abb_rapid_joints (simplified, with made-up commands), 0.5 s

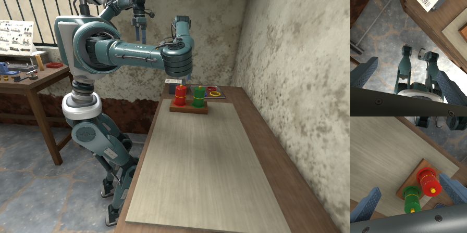R joints 91 57 -74 120 -80 104 47, 375 -226 1065, -1 0 -100, -30 95 0, 110. L joints 128 48 -93 123 -55 97 -104, 313 163 1160, 0 0 -100, 0 -100 0, 110. Torso joints 411. Base. Camera -18 -962 1321, 40 76 -51, 90 -44 4
T_ROB_R: MoveAbsJ [91.3,57.3,-74.0,120.4,-80.0,104.5,47.0], v10, fine, tool0;
T_ROB_R: g_MoveTo 109.6;
T_ROB_L: MoveAbsJ [127.6,48.3,-93.2,122.9,-55.4,97.1,-103.7], v10, fine, tool0;
T_ROB_L: g_MoveTo 110.0;
Set_torso [410.5];
Set_base [0.0,0.0,0.0];

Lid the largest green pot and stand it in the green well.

Stop;
